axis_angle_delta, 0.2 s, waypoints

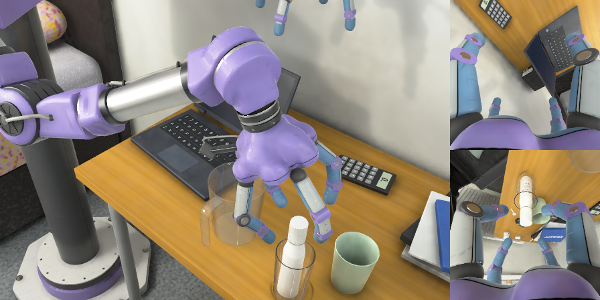R 758 -476 219, 39 -8 -92, 76 58 27, 98, tips 0 -59 179, 58 0 179, 0 59 178, -59 0 179. L 738 -6 374, 0 0 -100, -43 -90 0, 195, tips 0 110 179, 110 0 179, 0 -110 179, -110 0 179. Camera 712 -975 742, -12 77 -63, 99 16 1

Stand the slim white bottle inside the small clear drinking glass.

right position: -2.0 0.4 4.7; rotation: 0.17 0.97 0.19 0.3; gripper: 9.9; thumb: 0.0 0.0 0.0; index: 0.1 0.0 0.0; middle: 0.0 0.1 0.0; ring: -0.1 0.0 0.0
left position: 0.0 0.0 0.0
